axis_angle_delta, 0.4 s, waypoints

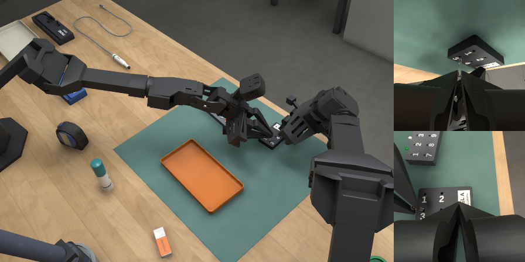R 541 -131 23, 4 58 -81, 100 -8 -1, 0. L 497 -118 43, 45 -64 -62, 82 58 0, 4. Camera -20 -423 726, 46 49 -74, 64 -76 -10

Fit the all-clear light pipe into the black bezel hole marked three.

right position: 0.0 0.0 0.0; rotation: -0.42 -0.89 0.18 0.4
left position: 0.0 0.0 -0.3; rotation: -0.95 0.28 0.13 0.4; gripper: 0.0
